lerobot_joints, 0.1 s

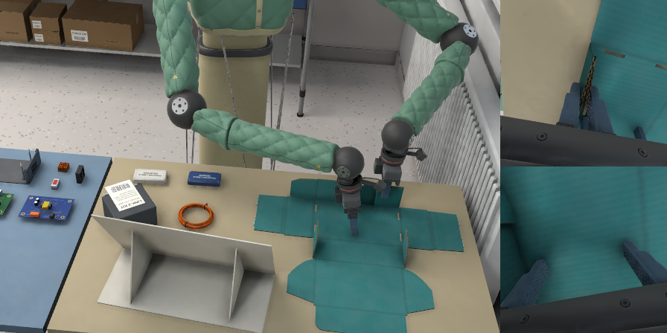R joints 47 -2 -67 70 46 -81 -19, 749 292 867, 4 21 -98, 99 -16 0, 100. L joints 37 57 -56 104 61 -84 -59, 686 392 910, 0 0 -100, 99 -16 0, 11. Torso joints 886. Base. Camera 2065 -177 2147, -77 9 -63, 9 100 4
{"right_j1.pos": 47.1, "right_j2.pos": -2.4, "right_j3.pos": -67.5, "right_j4.pos": 69.5, "right_j5.pos": 45.5, "right_j6.pos": -80.8, "right_j7.pos": -19.1, "right_grip.pos": 91, "left_j1.pos": 37.2, "left_j2.pos": 57.4, "left_j3.pos": -55.9, "left_j4.pos": 104.4, "left_j5.pos": 61.2, "left_j6.pos": -83.7, "left_j7.pos": -59.0, "left_grip.pos": 10, "t1.pos": 885.8, "forward.pos": 0.0, "left.pos": 0.0, "turn_left.pos": 0.0}

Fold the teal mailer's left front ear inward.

{"right_j1.pos": 46.9, "right_j2.pos": -2.5, "right_j3.pos": -67.6, "right_j4.pos": 68.9, "right_j5.pos": 45.4, "right_j6.pos": -80.3, "right_j7.pos": -19.4, "right_grip.pos": 91, "left_j1.pos": 37.3, "left_j2.pos": 57.3, "left_j3.pos": -56.1, "left_j4.pos": 104.5, "left_j5.pos": 61.0, "left_j6.pos": -84.0, "left_j7.pos": -58.8, "left_grip.pos": 31, "t1.pos": 885.1, "forward.pos": 0.0, "left.pos": 0.0, "turn_left.pos": 0.0}
